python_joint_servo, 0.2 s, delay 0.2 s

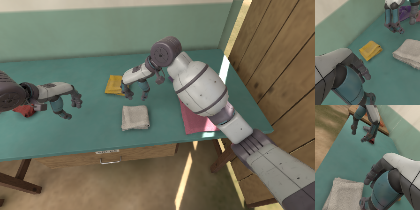R joints 58 20 -36 108 58 -88 -20, 640 38 945, 0 1 -100, 29 96 1, 35, tips 22 30 153, 30 85 155, 6 86 154. L joints 40 65 -25 127 54 -66 26, 589 296 950, 0 -1 -100, -94 35 0, 36, tips 21 -29 153, 30 -86 155, 6 -86 155. Torso joints 491. Base. Head -6 52. Camera 184 -8 1450, 62 -6 -78, -10 -99 0
right.servo_j([1.016, 0.346, -0.628, 1.883, 1.004, -1.529, -0.357])
right.gripper.move(0.035)
right.move_thumb(0.022, 0.030, 0.153)
right.move_index(0.030, 0.085, 0.155)
right.move_middle(0.006, 0.086, 0.154)
left.servo_j([0.697, 1.143, -0.434, 2.219, 0.937, -1.156, 0.448])
left.gripper.move(0.036)
left.move_thumb(0.021, -0.029, 0.153)
left.move_index(0.030, -0.086, 0.155)
left.move_middle(0.006, -0.086, 0.155)
torso.move(0.491)
base.move(0.000, 0.000, 0.000)
head.move(-0.101, 0.901)

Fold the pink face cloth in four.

right.servo_j([0.962, 0.440, -0.530, 1.952, 0.947, -1.526, -0.221])
right.gripper.move(0.028)
right.move_thumb(0.022, 0.032, 0.153)
right.move_index(0.030, 0.084, 0.155)
right.move_middle(0.006, 0.083, 0.154)
left.servo_j([0.790, 1.011, -0.504, 2.228, 0.837, -1.284, 0.517])
left.gripper.move(0.032)
left.move_thumb(0.021, -0.030, 0.153)
left.move_index(0.029, -0.084, 0.155)
left.move_middle(0.006, -0.084, 0.155)
head.move(-0.100, 0.900)
